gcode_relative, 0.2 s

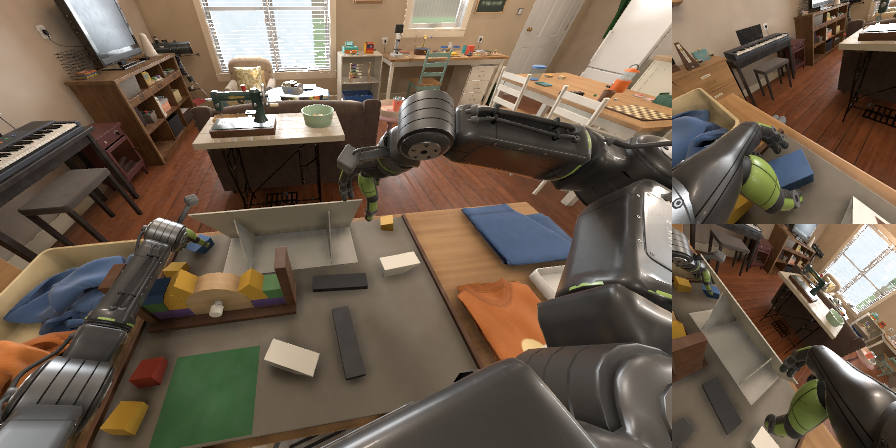R 429 -198 1077, -1 0 -100, 98 17 -1, 63, tips 15 8 124, 24 85 125, 7 86 125, -10 40 66, -21 39 60. L 696 234 836, 32 -28 -91, -66 -75 0, 61, tips 15 -9 124, 24 -85 125, 6 -85 125, -10 -40 66, -21 -39 60. Base. Head -20 45. Camera 100 -28 1387, 66 -24 -71, -34 -94 0

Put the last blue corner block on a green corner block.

T2 G91 G1 X2.9 Y-2.2 Z-8.3 A0.0 B0.0 C0.0 S50.5
T2 M100 (thumb) -0.1 -6.2 0.0
T2 M100 (index) 0.0 5.1 0.0
T2 M100 (middle) 0.0 4.5 -0.2
